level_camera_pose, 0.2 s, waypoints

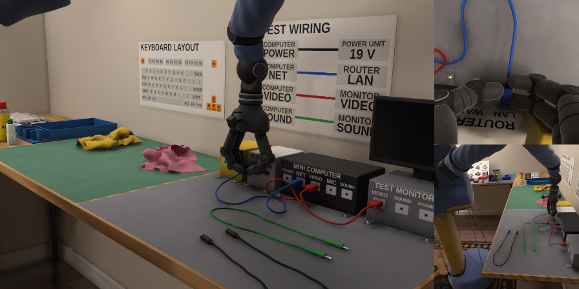R 79 304 1124, -3 100 2, -73 -3 68, 6, tips 0 -15 159, 15 11 159, -15 15 160. Base. Camera 345, 0 20 98, 100 -1 0
R520576531497600502427497568006t500500500i500500500m500500500 B500500500

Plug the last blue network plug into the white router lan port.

R522576533498600502427497568000t500520487i500486491m500482490
